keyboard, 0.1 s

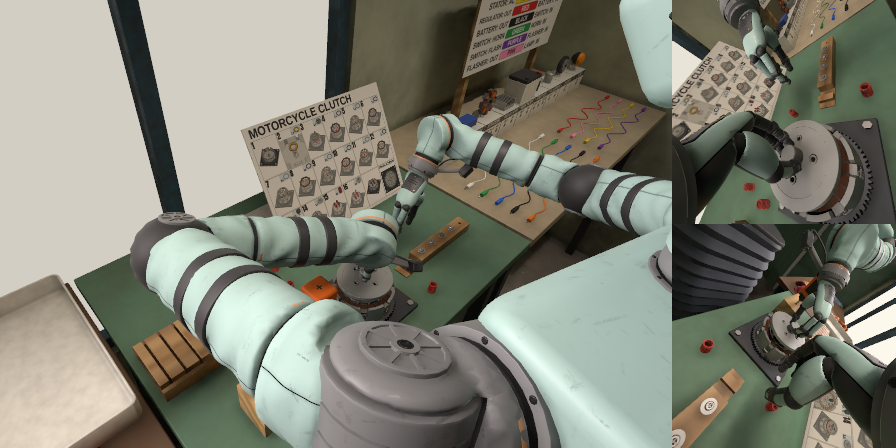R 181 593 700, 0 100 0, -65 0 -76, 15, tips 12 20 104, 13 59 105, 5 37 62. L 92 610 575, -1 100 1, -3 1 -100, 16, tips 13 -25 104, 20 -54 105, 5 -52 105. Base. Camera 709, 4 65 76, 100 -6 0

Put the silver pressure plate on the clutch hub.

R> x1 L> f5 x15
